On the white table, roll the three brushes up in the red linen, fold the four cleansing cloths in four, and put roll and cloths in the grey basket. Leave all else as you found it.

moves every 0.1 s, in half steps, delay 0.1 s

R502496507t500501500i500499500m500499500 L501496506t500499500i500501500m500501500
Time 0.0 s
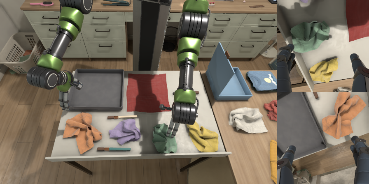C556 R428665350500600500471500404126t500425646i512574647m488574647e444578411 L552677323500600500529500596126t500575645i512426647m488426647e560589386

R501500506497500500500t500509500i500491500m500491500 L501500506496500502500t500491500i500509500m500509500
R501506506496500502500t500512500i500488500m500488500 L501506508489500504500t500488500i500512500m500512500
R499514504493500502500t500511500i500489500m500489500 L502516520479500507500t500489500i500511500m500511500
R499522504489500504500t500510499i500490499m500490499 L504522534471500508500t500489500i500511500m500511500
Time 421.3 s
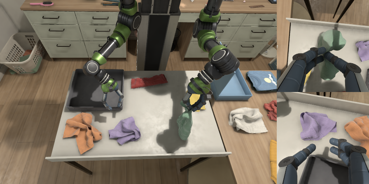C556 R476689349519575436407494465032t500475645i512524646m488524647e496621446 L570653329502594466400501497000t500512644i512498645m488497646e595622431

L514516496
L525526494
L535530495
L542530498502502501500
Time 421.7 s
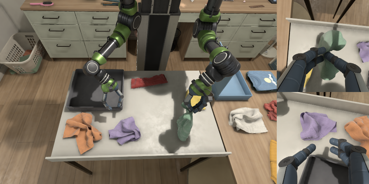C556 R476689349519575436407494465032t500475645i512524646m488524647e496621446 L572656328501594465400500497000t500512644i512498645m488497646e595622432

L548526500
L552522503503500502500
L554520502504500501500
L554518502
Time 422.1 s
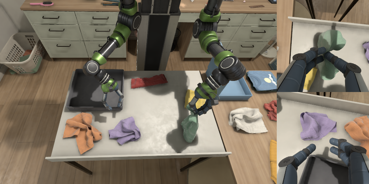C556 R476689349519575436407494465032t500475645i512524646m488524647e496621446 L580660327500594467400499497000t500512644i512498645m488497646e596622432

L554516502506500499500
L554516502506500499500
L554514502507500498500
L554516502507500498500
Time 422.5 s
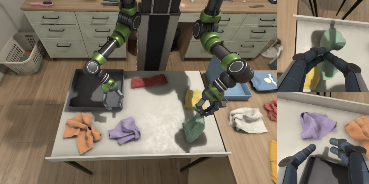C556 R476689349519575436407494465032t500475645i512524646m488524647e496621446 L590664328500595470400499497000t500512644i512498645m488497646e596622430

L554516502
L553518504506500499500
L553520504506500499500
L552522503
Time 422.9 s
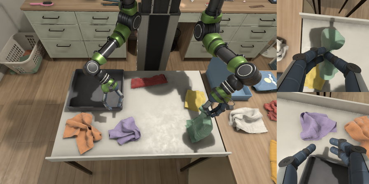C556 R476689349519575436407494465032t500475645i512524646m488524647e496621446 L599667328500596473400500498000t500512644i512498645m488497646e598622427

L550526501506500499500
L547528502
L546530503
L546532503503498500500
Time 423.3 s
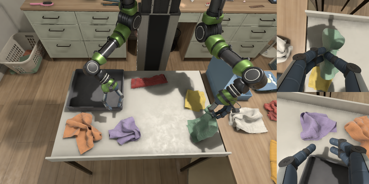C556 R476689349519575436407494465032t500475645i512524646m488524647e496621446 L606671328500597475400500498000t500512644i512498645m488497646e599622425

L546534503503498500500
L544534502503500500500
L543536504504500501500
L539534503
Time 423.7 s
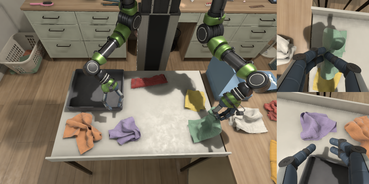C556 R476689349519575436407494465032t500475645i512524646m488524647e496621446 L613676328500597477400500497000t500512644i512498645m488497646e600622423

L534532502503500500500
L526526503
L519520502501500498500
L510510503
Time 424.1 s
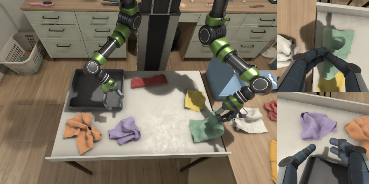C556 R476689349519575436407494465032t500475645i512524646m488524647e496621446 L618682328500598479400499497000t500512644i512498645m488497646e602621420

L506504502
hold
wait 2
L492502501
L482504501
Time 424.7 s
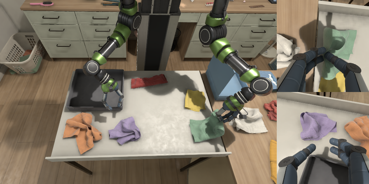C556 R476689349519575436407494465032t500475645i512524646m488524647e496621446 L620683328500598479400500497000t500512644i512498645m488497646e603621420

L470510499
L463514499
L457518496
L456522498
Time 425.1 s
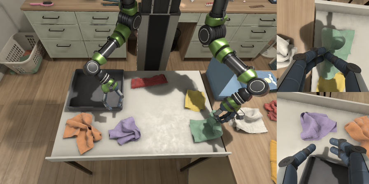C556 R476689349519575436407494465032t500475645i512524646m488524647e496621446 L616684328500598479400500497000t500512644i512498645m488497646e602621420

L455522495502500501500
L457522496
L457522494503502500500
L458522495503500500500
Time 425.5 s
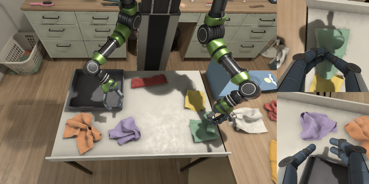C556 R476689349519575436407494465032t500475645i512524646m488524647e496621446 L609688327500598480400500497000t500512644i512498645m488497646e600621420

L458526495504500501500
L461526495504500501500
L461530495507500501500
L465532493507500501500
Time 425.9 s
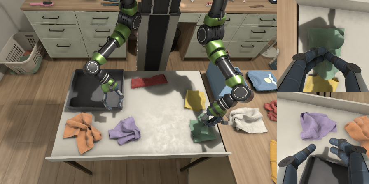C556 R476689349519575436407494465032t500475645i512524646m488524647e496621446 L601693326500598482400500497000t500512644i512498645m488497646e600621418

L469532494510500500500
L475530496510500500500
L480524497
L486518499506500499500
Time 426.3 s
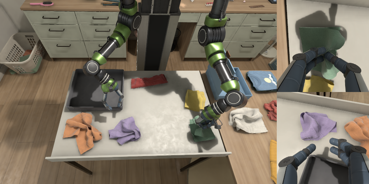C556 R476689349519575436407494465032t500475645i512524646m488524647e496621446 L597698325500599487400500497000t500512644i512498645m488497646e599620415

L492512501
hold
hold
hold
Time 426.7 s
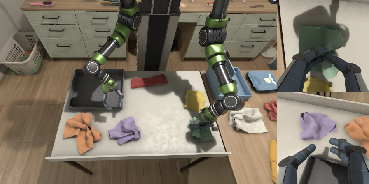C556 R476689349519575436407494465032t500475645i512524646m488524647e496621446 L595700324501599490400500497000t500512644i512498645m488497646e599620412

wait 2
L502502501502500501500
L502508501504500501500
L503516500506500502500
L503522500507500501500
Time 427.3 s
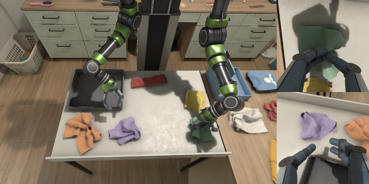C556 R476689349519575436407494465032t500475645i512524646m488524647e496621446 L595701324500600491400500497000t500512644i512498645m488497646e600620412

L504524501507500501500
L506522499507500501500
L504518501
L503514500504500501500
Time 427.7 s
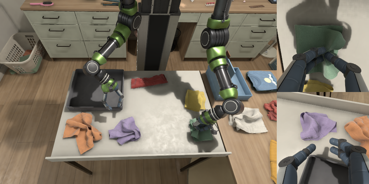C556 R476689349519575436407494465032t500475645i512524646m488524647e496621446 L596705324500600495400499497000t500512644i512498645m488497646e600618407

hold
hold
L500500503
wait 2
Lt500491496i500506497m500507496
Lt500502499i500492500m500494499
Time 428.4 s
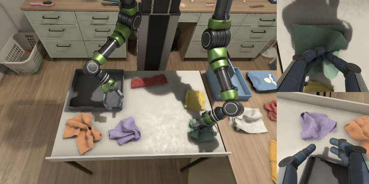C556 R476689349519575436407494465032t500475645i512524646m488524647e496621446 L596706324499600496400499497000t500512644i512498645m488497646e601617405

Lt500514502i500482501m500482501
Lt500518502i500476501m500476501
Lt500516502i500479501m500479501
Li500486500
